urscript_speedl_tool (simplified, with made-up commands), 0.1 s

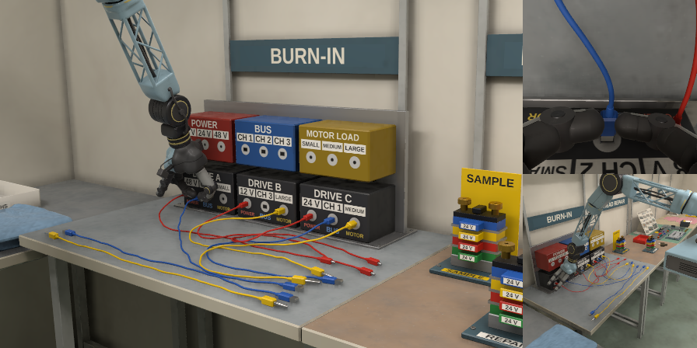R -185 431 1802, 19 93 33, -77 -7 64, 8, tips 0 -17 158, 30 121 160, 0 14 159, -30 126 155. Camera 1330, -1 20 98, 100 3 0

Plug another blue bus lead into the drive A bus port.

speedl(in_tool([-0.041, -0.003, 0.020, -0.03, 0.02, -0.08]), a=5)
rq_move(255)
set_thumb([0.000, 0.000, 0.000])
set_index([0.000, 0.000, 0.000])
set_middle([0.000, 0.000, 0.000])
set_ring([0.000, 0.000, 0.000])
